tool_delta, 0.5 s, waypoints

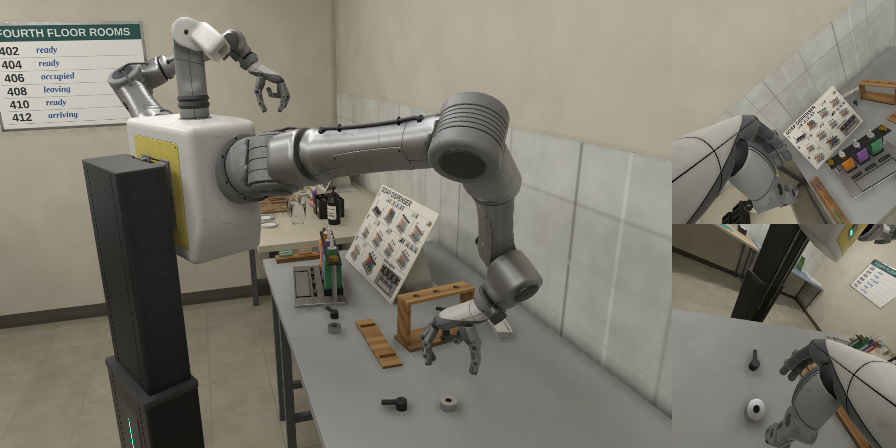R 218 598 953, -1 100 0, -85 -1 53, 73, tips 11 6 134, 26 95 136, 7 95 135, -11 44 71. L -212 145 1768, 0 100 0, -99 0 -10, 33, tips 14 -26 134, 25 -75 136, 7 -75 135, -11 -44 71. Base. Camera 1550, -1 30 96, 100 3 0

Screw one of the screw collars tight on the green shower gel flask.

R507500546501499499499t500500500i500499500m500500500r500500500 L501501500500500500500t500501500i500500500m500499500r500500500 B500500500
